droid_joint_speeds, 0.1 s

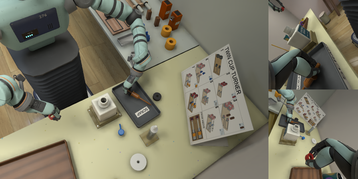R joints 107 76 -89 120 -105 53 -166, 483 -130 247, 0 0 -100, 72 69 0, 18, tips 13 23 105, 18 54 105, 3 53 105. L joints 27 57 -23 105 101 -74 -26, 468 251 28, 12 3 -99, -29 96 0, 6, tips 14 -29 104, 17 -47 106, 4 -47 105. Torso joints 219. Base. Camera 842 -106 973, -33 36 -87, 59 80 10

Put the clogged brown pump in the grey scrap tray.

[0.00, 0.00, 0.00, 0.00, 0.00, 0.00, 0.00, 0.97, 0.000, 0.000, 0.000, 0.000, 0.000, 0.000, 0.000, 0.000, 0.000, 0.00, 0.00, 0.00, 0.00, 0.00, 0.00, 0.00, 0.92, 0.004, 0.033, 0.006, -0.002, -0.021, 0.005, 0.000, -0.010, 0.000, 0.000, 0.000, 0.000, 0.00]
